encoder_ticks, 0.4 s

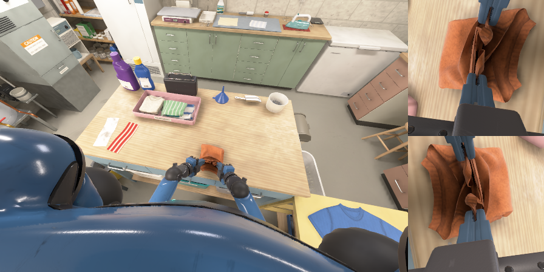R joints -34 -27 119 -1 -42 -67, 381 -16 49, 65 43 -63, 70 0 72, 4. L joints -12 -31 122 24 -44 -99, 381 88 50, 65 -43 -63, -70 0 -71, 3. Torso joints 791. Base. Camera 97 14 803, 52 11 -85, 21 -98 0
1662,1744,3403,2040,1575,1291,4,1916,1691,3433,2325,1543,917,3,791,0,0,2048

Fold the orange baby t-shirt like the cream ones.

1660,1741,3401,2037,1581,1294,0,1914,1689,3431,2324,1549,917,0,791,0,0,2048
